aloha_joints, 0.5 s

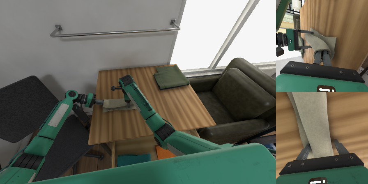R joints 32 -9 -25 77 5 -108 -62, 619 -10 818, 3 0 -100, 100 0 3, 83. L joints 28 29 -26 78 93 -78 -171, 612 164 837, 0 -86 -51, 4 51 -86, 9. Torso joints 688. Base. Head -9 49. Camera 133 -10 1476, 65 -10 -75, -15 -99 0
[0.480, 0.502, -0.462, 1.363, 1.628, -1.354, -2.984, 0.08, 0.561, -0.162, -0.441, 1.337, 0.095, -1.880, -1.078, 0.76, 0.688, 0.000, 0.000, 0.000, -0.149, 0.851]

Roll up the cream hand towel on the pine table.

[0.478, 0.527, -0.442, 1.362, 1.649, -1.374, -2.979, 0.08, 0.560, -0.161, -0.442, 1.337, 0.094, -1.878, -1.078, 0.76, 0.688, 0.000, 0.000, 0.000, -0.147, 0.849]
